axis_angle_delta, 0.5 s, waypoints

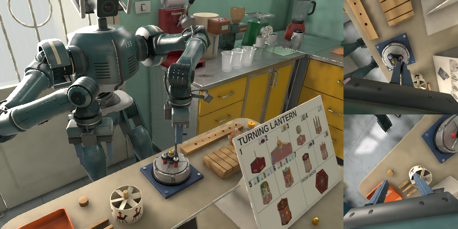R 471 -246 976, 0 1 -100, 50 86 1, 68. L 543 -7 987, 0 0 -100, 82 -57 0, 5. Base. Camera 1050 -415 1456, -69 52 -51, 60 80 1

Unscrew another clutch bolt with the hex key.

right position: 0.1 0.0 0.0
left position: -0.7 0.3 0.4; rotation: 0.01 0.01 1.00 49.5; gripper: 0.0
base: -0.1 0.0 0.0
